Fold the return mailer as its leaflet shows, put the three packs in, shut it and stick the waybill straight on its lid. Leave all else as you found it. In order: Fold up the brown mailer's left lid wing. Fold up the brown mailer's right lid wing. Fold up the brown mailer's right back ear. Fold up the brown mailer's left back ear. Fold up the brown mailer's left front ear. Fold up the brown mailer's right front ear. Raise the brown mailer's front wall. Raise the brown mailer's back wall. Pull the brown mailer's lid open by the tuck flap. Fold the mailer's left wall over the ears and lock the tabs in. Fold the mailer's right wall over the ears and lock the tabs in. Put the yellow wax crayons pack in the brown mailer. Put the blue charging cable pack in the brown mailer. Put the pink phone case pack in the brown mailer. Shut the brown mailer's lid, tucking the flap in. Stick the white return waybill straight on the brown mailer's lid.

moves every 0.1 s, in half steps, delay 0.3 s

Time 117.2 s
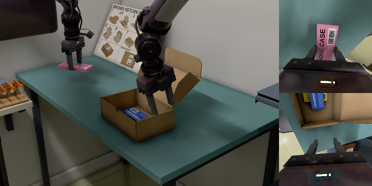C523 R516629513521597514580474553054e527519446 L426634640501600501458501409057e370519618

hold
hold
R498498495
hold
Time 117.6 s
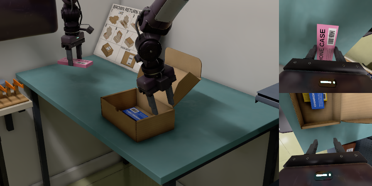C523 R516629513521597514581474554054e527519446 L426634640500600500458500409057e370519618

hold
hold
L528492460500506500500
R500498496 L554486422500514500500
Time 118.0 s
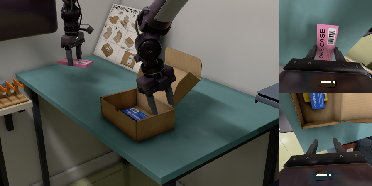C523 R516629512521597514581474553054e527519446 L426633640500600500458500409057e370519618

L565486409502516501500e544498510
L563492408502516501500e559500510
L564496411500516500500
L561498412498514499500
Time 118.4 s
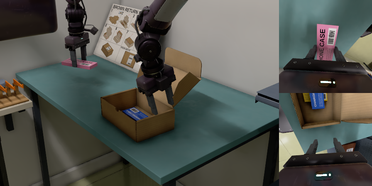C523 R516629512521597514580474554054e527519445 L434632629500600500452500413057e373519618

L561498412500514500500
L564498411500516500500
L564498411500516500500e590510491
L562498410500514500500e593506486
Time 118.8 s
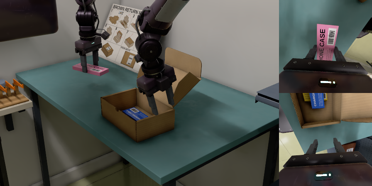C523 R516629512521597514581474553054e527519445 L450631607500600500441500420057e390521620

L564496411500514500500
L563498413498516499500
L563498413498516499500
L561498412500516500500
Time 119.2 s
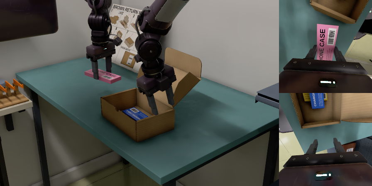C523 R516629512521597514581474553054e527519445 L465631587500600501432500427057e409523617

L563500413500516500500e590510449
L561500412500514500500
R498500499 L561500412501514498500
L558506414501514498500
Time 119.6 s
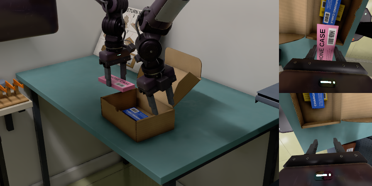C523 R516629512521597514581474553054e527519445 L479632568500600500423500436057e429526608

L547532434500510500500
L531558453
L513564477e522536457
L502556496e510528474
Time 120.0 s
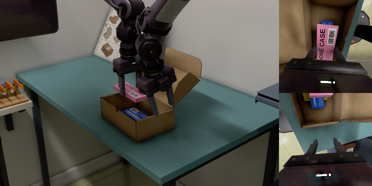C523 R517629512521597514581474553054e527519445 L491633551500600501417500444057e441529597

L496540503
L496526500501500498515
L498512499
L497502501
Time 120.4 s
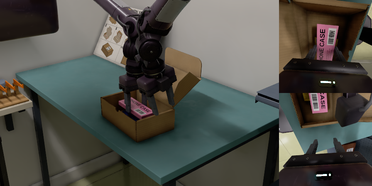C523 R517629512521597514581474553054e527519445 L494648547499600500417500444057e447538587

hold
hold
hold
R495496506501500498500 L497490501
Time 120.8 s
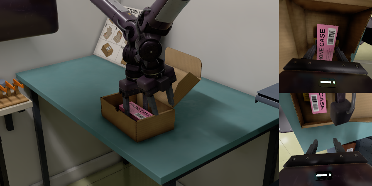C523 R517629512521597514581474553054e527519445 L494649547500600501417500444072e447539586

R480482539503500495500 L497452501
R463466573504500491500 L496416505496500498527
R458458591505500489500e498496594 L481422526486500491500
R461456592507500490500e492488593 L464448549476500484500
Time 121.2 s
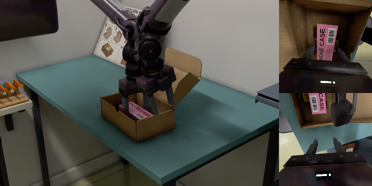C523 R515627515523596515580472553054e527519449 L494645547500600501417501444072e447537588

R474452594507500490500 L456470561471500482500
R491450589507500490500 L452484564471500482500e383490580
R514444584507500490500 L454492565472500480500e380488563
R531444576506500492500 L456502561472500480500
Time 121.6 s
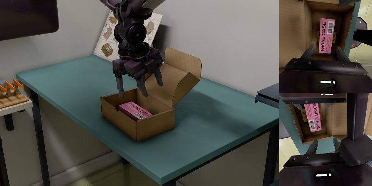C523 R508618536530593520578464552054e525517469 L488632556510599486417500444090e429530607

R546444570506500492500 L459520554473500483500
R555444566507498490500 L466536544475500484500
R561446562507498490500e491474520 L483544523485500489500
R565448559507500490500e490478522 L497542501495500496500
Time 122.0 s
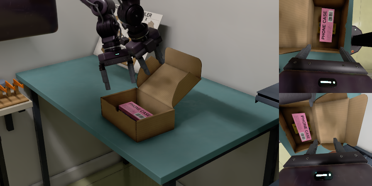C523 R512607552536590524575457550054e522513477 L480632568522592467417500444099e409528616

R569450559507500490500e489482519 L503524493
R572454558507500490500e487486523 L500508496
R575466557507500490500e486494525
R573486556507500490500e485506528
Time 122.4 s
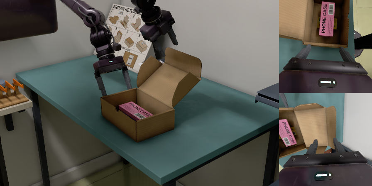C523 R526596567542586528572449548054e520508482 L477641572528586458417500444099e400533617

R558526541510500489500
R536558521507500490500
R517546506505500494500
hold
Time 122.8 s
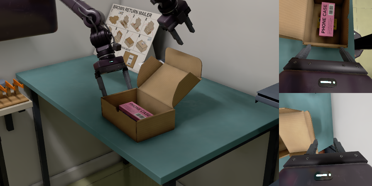C523 R544592581549581533567441545054e517508488 L477641573529586458417500444099e400533617

R498502495
hold
hold
hold
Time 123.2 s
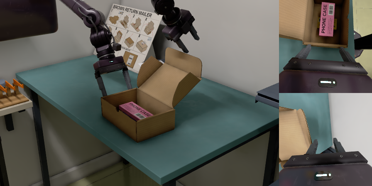C523 R546598582552578534565438544054e517512489 L477641573529586458417500444099e400533617

hold
R501500498
hold
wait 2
R480498482506498492500
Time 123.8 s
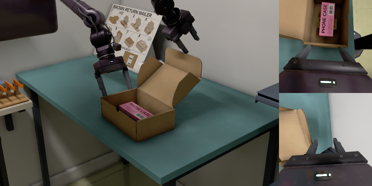C523 R546599582552578534565438544054e517512489 L477641573529586458417500444099e400533617

R457498464510498483500
R441492452515500478500e511494476
R430486447516500476500e507496486
R423488444514500480500e503504495
R421492443509500485500e499520502
